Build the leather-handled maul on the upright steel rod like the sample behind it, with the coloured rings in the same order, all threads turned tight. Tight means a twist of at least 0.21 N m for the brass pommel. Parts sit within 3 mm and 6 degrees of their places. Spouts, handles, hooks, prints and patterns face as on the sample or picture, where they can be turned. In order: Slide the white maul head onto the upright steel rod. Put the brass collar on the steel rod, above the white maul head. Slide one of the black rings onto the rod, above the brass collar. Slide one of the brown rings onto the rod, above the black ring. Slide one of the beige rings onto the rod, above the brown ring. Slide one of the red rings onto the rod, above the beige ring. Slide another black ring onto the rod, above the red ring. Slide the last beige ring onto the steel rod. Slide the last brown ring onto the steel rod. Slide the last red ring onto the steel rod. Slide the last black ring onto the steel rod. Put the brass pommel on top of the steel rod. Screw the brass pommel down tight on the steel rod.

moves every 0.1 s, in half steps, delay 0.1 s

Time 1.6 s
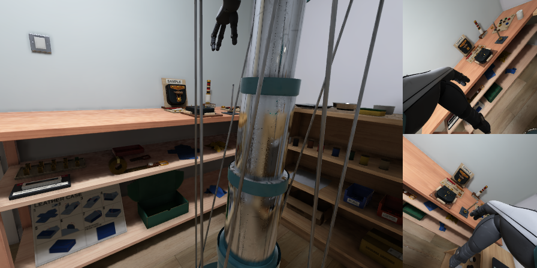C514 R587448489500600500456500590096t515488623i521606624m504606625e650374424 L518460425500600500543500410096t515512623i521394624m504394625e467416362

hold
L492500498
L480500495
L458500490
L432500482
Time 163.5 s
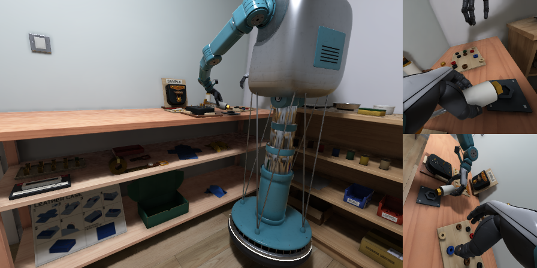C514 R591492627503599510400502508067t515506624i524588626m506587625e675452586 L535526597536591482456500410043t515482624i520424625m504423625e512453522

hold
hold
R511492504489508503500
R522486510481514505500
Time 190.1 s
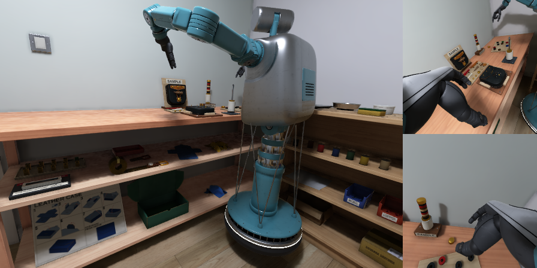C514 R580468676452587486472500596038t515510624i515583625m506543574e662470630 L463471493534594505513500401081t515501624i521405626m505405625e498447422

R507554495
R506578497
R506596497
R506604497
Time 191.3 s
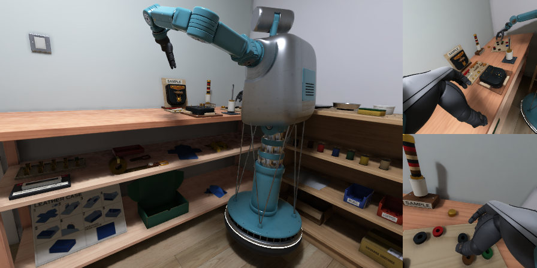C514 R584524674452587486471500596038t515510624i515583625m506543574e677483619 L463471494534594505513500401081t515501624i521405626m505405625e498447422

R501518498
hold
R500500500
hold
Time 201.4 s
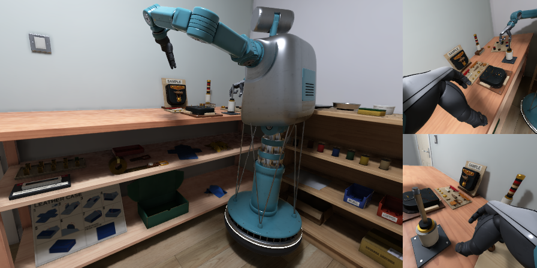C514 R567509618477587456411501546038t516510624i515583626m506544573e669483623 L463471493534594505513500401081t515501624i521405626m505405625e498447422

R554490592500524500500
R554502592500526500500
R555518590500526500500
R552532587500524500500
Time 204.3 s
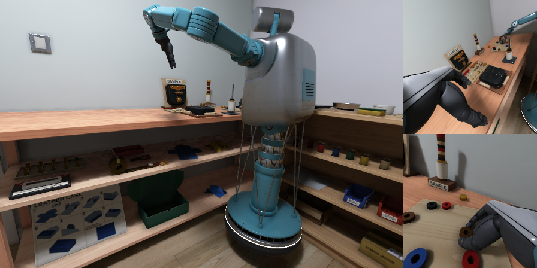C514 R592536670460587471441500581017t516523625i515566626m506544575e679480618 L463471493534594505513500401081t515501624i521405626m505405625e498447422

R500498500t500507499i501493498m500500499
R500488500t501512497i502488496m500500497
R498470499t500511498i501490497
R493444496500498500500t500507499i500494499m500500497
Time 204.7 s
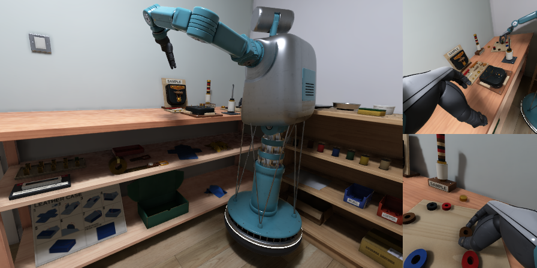C514 R592534670460587471441500581015t516524624i516564625m506544573e679480618 L463471494534594505513500401081t515501624i521405626m505405625e498447422

R486422488500496500500m500500497
R470412472498490499500m500500497
R456414457498482499500i501493498m500500497
R444422448498478499500t500509498i501491497m500500497
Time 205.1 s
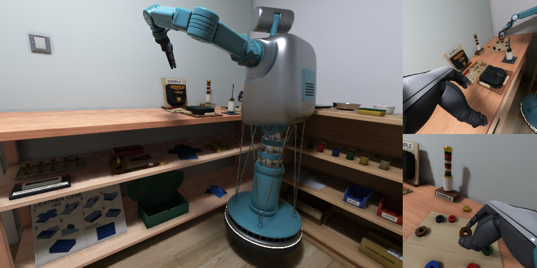C514 R587518666462587468437501578016t515524625i515564626m506544569e680474619 L463471493534594505513500401081t515501624i521405626m505405625e498447422

R441430442498478499500t501510498i502490497m500500497
R444434432498480499500t501512497i502489497m500500497
R450436426498480499500t501513497i502488497m500500497
R457438421497478498500t501515496i502486495
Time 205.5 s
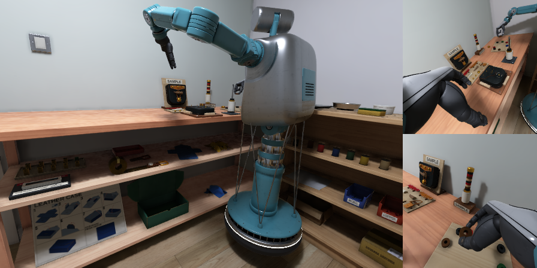C514 R575503652468587462426502567015t516524624i516564625m506544565e674475623 L463471494534594505513500401081t515501624i521405626m505405625e498447422

R463440415497478498500m500501498
R469442412498478499500
R476446408498478499500i502487496
R480448406498478499500
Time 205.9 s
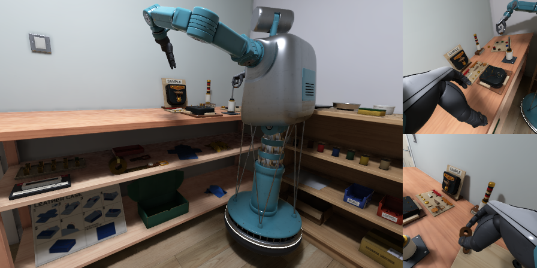C514 R568490633476587457416504554015t516524624i515564625m506545563e667476627 L463471494534594505513500401081t515501624i521405626m505405625e498447422

R481452404498480499500
R477464402497480498500
R474478400497478498500
R471498405498482499500
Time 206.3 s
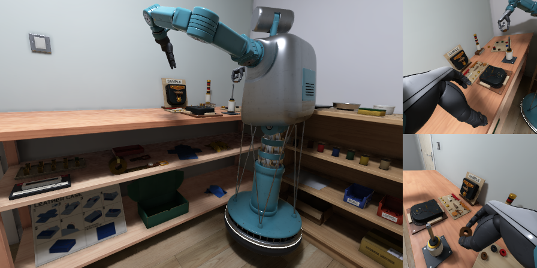C514 R564481612484587453409506540015t516524624i515564625m506545563e657476630 L463471493534594505513500401081t515501624i521405626m505405625e498447422

R471512417498488499500
R478516442
R486514464499498502500t500512497i502489497
R493510484t500507498i501493498
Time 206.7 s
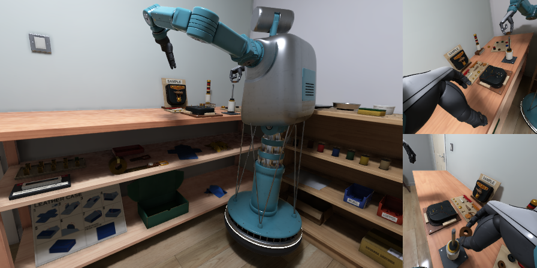C514 R559483596489587451406506533015t516524624i515564625m506545563e646478631 L463471493534594505513500401081t515501624i521405626m505405625e498447422

Rt500506499i501494499
R500500500m500500501
hold
hold
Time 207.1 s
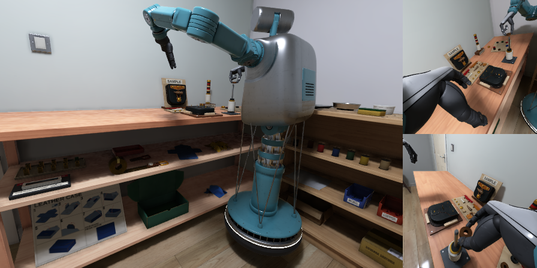C514 R558484595488586451406506533016t515524624i516565626m506545564e645480631 L463471494534594505513500401081t515501624i521405626m505405625e498447422

R497500496
R496500491
R494500490501500498500
R494500490
R494500490
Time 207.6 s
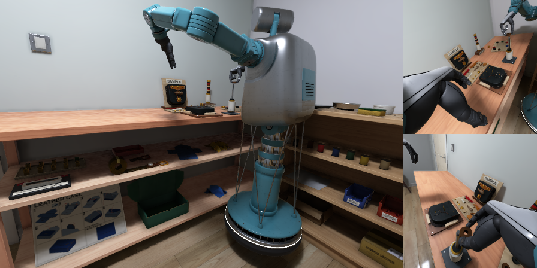C514 R557484593489587451406506533016t515524624i516565626m506545564e644480631 L463471493534594505513500401081t515501624i521405626m505405625e498447422

R494500490
R496500491
R497500489501500498500
R495502488
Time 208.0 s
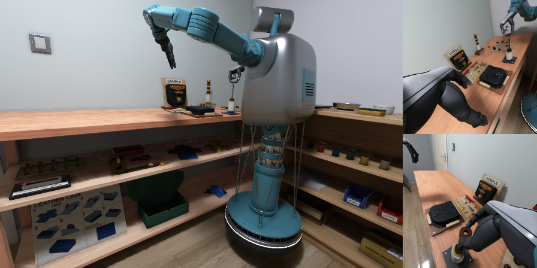C514 R556484591489587451406507533016t515524624i516565626m506545564e641480632 L463471493534594505513500401081t515501624i521405626m505405625e498447422

R494504490
R495506493
R497508496
R501510498
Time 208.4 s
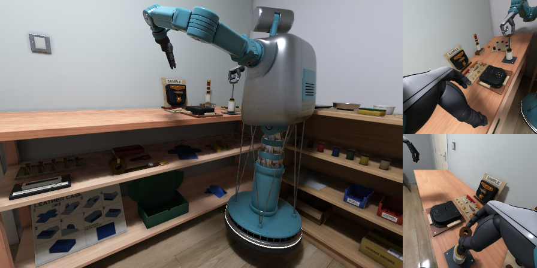C514 R555484589490587452406507533016t515524624i516565626m506545564e639480632 L463471493534594505513500401081t515501624i521405626m505405625e498447422

R502512501
R499512502
R497512501
R498512499
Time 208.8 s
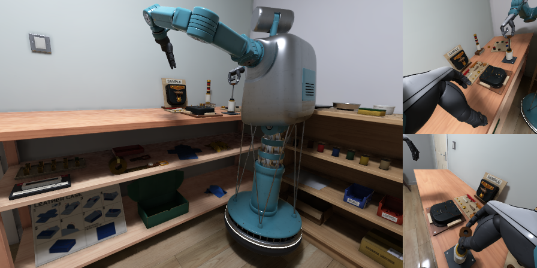C514 R555487589489587452406507533016t515524624i516565626m506545564e640481631 L463471494534594505513500401081t515501624i521405626m505405625e498447422

R500512500
R500510500
R500508500
hold
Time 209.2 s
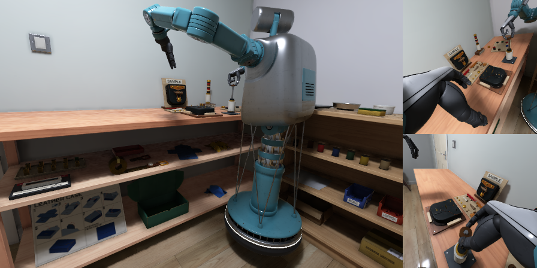C514 R555489589490587452406507533016t515524624i516564626m506545564e641483631 L463471494534594505513500401081t515501624i521405626m505405625e498447422

hold
R500502500
R500510500502500505500
R503522499502500508500e528508495
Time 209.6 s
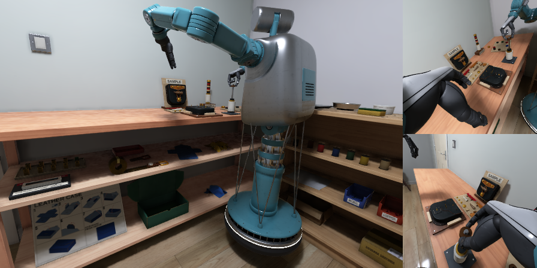C514 R555490589489587452406507533016t515524624i516564626m506545564e641483630 L463471493534594505513500401081t515501624i521405626m505405625e498447422

R504544500502500508500
R503564499503500506500
R501570498
R501564498
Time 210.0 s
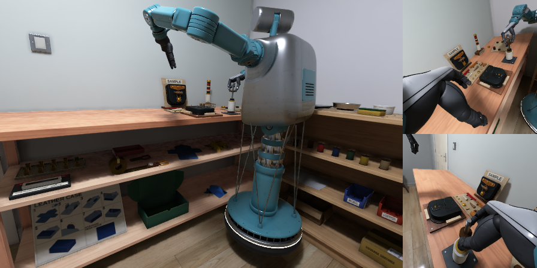C514 R555501589485587454406501533016t515524624i516564626m506545564e648487628 L463471494534594505513500401081t515501624i521405626m505405625e498447422

R502548501
R502530501
R500514500
hold
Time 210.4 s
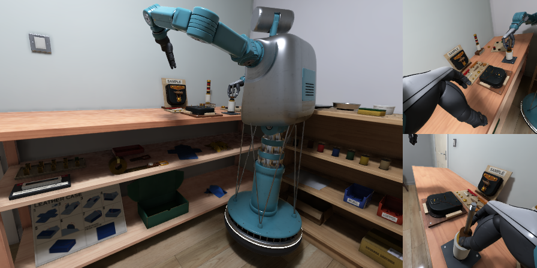C514 R556510589484587454406501533016t515524624i516564626m506545564e652491625 L463471493534594505513500401081t515501624i521405626m505405625e498447422

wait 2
Rt500503499i500497499
R500500500t501500500i500499500
Rt500499500i500501500
R500502500t500499500i500502500
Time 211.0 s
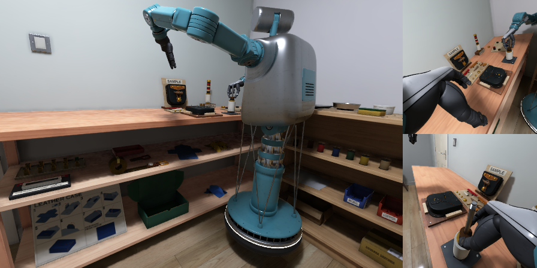C514 R555510589484587454406501533018t516523624i516565626m506545564e652491625 L463471493534594505513500401081t515501624i521405626m505405625e498447422

Rt500498500i500502500
R501500503t500497500i500503500
R503498511t500492500i500510500m500499504
R509496525t500488500i500515500m500500506
